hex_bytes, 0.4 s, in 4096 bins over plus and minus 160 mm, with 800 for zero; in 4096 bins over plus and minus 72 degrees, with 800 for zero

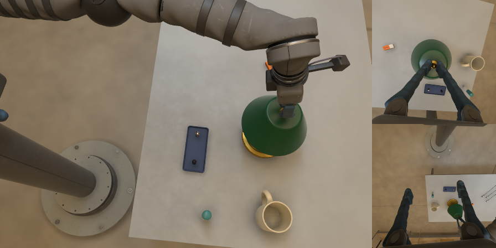R -267 353 71, 0 100 0, -6 0 100, 124. L 241 632 269, 28 96 -6, -10 -4 -99, 13. Camera 874, -1 94 34, 100 1 0

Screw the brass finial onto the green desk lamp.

8008008008008008000008028048008037FFD4EED3
